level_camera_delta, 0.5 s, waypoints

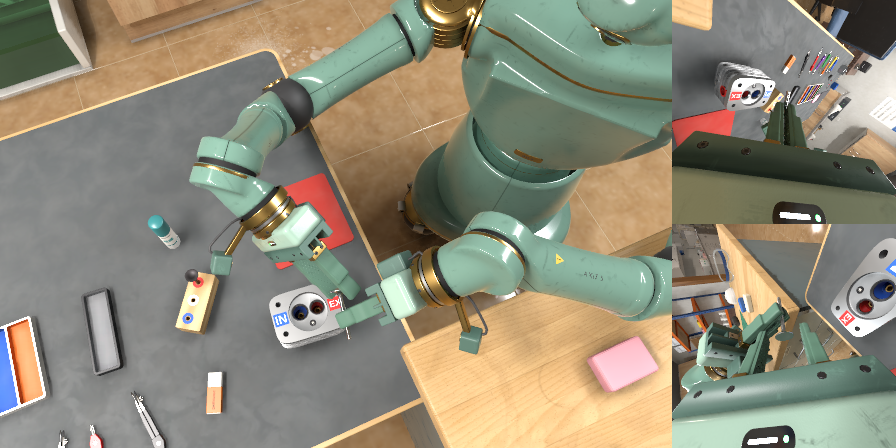R -3 658 176, 64 52 -56, -50 84 22, 44. L 10 669 141, -75 63 -20, -52 -75 -41, 4. Camera 1633, -1 93 38, 100 1 0

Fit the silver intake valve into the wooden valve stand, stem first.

R502502498500500500460 L500500500500500500496
